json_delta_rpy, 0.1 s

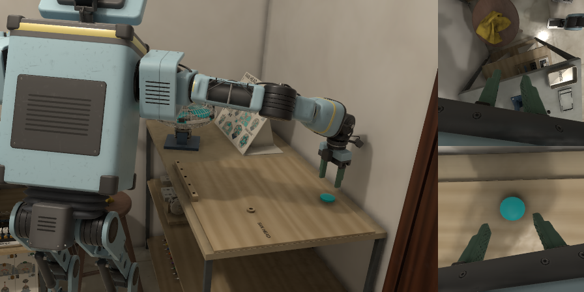R 193 -804 91, 0 1 -100, -83 -55 -1, 68. L 464 220 240, 0 0 -100, -98 17 0, 32. Base. Camera -1245 -502 754, 93 6 -37, 9 -99 7

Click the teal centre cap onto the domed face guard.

{"right": {"position": {"x": -0.3, "y": -0.6, "z": -4.0}}}
